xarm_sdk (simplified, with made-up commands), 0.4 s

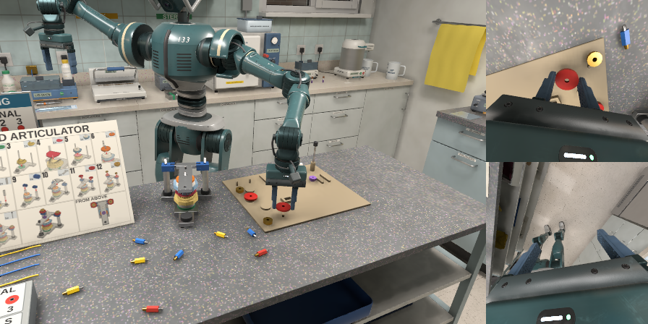R 375 -300 341, 0 0 -100, 0 -100 0, 110. L 438 585 51, -1 1 -100, 32 -95 -1, 42. Base. Camera 1299 813 600, -83 -35 -43, -40 92 3
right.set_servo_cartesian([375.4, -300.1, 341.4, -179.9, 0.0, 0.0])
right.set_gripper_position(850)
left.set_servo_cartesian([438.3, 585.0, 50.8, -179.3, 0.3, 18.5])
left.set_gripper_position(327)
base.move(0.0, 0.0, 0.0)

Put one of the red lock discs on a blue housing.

right.set_servo_cartesian([375.1, -300.4, 341.4, -179.9, 0.0, 0.0])
left.set_servo_cartesian([451.3, 508.6, 111.8, -179.3, 0.4, 19.8])
left.set_gripper_position(250)
base.move(-0.1, 0.0, 0.0)
